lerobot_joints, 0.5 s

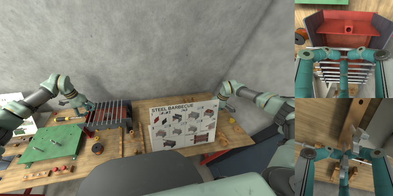R joints 66 66 -85 69 -118 84 80, 472 -554 910, 0 -1 -100, 17 98 0, 5, tips 0 -11 131, 9 6 132, -7 5 132. L joints 68 45 -68 81 -132 107 29, 554 292 990, -2 -17 -99, 86 51 -10, 16, tips 0 16 133, 14 -8 133, -14 -8 133. Torso joints 485. Base. Camera 106 -14 1522, 68 -11 -72, -16 -99 0
{"right_j1.pos": 65.9, "right_j2.pos": 65.8, "right_j3.pos": -84.6, "right_j4.pos": 69.2, "right_j5.pos": -117.9, "right_j6.pos": 83.7, "right_j7.pos": 79.5, "right_grip.pos": 3, "right_thumb_x.pos": 0.0, "right_thumb_y.pos": -11.2, "right_thumb_z.pos": 131.3, "right_index_x.pos": 9.4, "right_index_y.pos": 5.5, "right_index_z.pos": 131.8, "right_middle_x.pos": -7.5, "right_middle_y.pos": 4.6, "right_middle_z.pos": 131.9, "left_j1.pos": 68.4, "left_j2.pos": 45.1, "left_j3.pos": -68.5, "left_j4.pos": 80.5, "left_j5.pos": -131.6, "left_j6.pos": 107.4, "left_j7.pos": 29.1, "left_grip.pos": 11, "left_thumb_x.pos": 0.0, "left_thumb_y.pos": 16.2, "left_thumb_z.pos": 133.0, "left_index_x.pos": 13.9, "left_index_y.pos": -8.0, "left_index_z.pos": 132.6, "left_middle_x.pos": -13.6, "left_middle_y.pos": -8.0, "left_middle_z.pos": 133.1, "t1.pos": 485.4, "forward.pos": 0.0, "left.pos": 0.0, "turn_left.pos": 0.0}

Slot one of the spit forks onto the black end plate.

{"right_j1.pos": 72.8, "right_j2.pos": 67.8, "right_j3.pos": -85.4, "right_j4.pos": 72.6, "right_j5.pos": -120.5, "right_j6.pos": 91.7, "right_j7.pos": 74.7, "right_grip.pos": 6, "right_thumb_x.pos": 0.0, "right_thumb_y.pos": 5.4, "right_thumb_z.pos": 118.1, "right_index_x.pos": -13.2, "right_index_y.pos": -7.4, "right_index_z.pos": 108.7, "right_middle_x.pos": 14.7, "right_middle_y.pos": -9.0, "right_middle_z.pos": 108.4, "left_j1.pos": 68.4, "left_j2.pos": 45.1, "left_j3.pos": -68.5, "left_j4.pos": 80.5, "left_j5.pos": -131.6, "left_j6.pos": 107.4, "left_j7.pos": 29.1, "left_grip.pos": 11, "left_thumb_x.pos": 0.0, "left_thumb_y.pos": 16.2, "left_thumb_z.pos": 133.2, "left_index_x.pos": 14.7, "left_index_y.pos": -8.7, "left_index_z.pos": 132.9, "left_middle_x.pos": -13.4, "left_middle_y.pos": -8.0, "left_middle_z.pos": 133.2, "t1.pos": 485.5, "forward.pos": 0.0, "left.pos": 0.2, "turn_left.pos": 0.0}
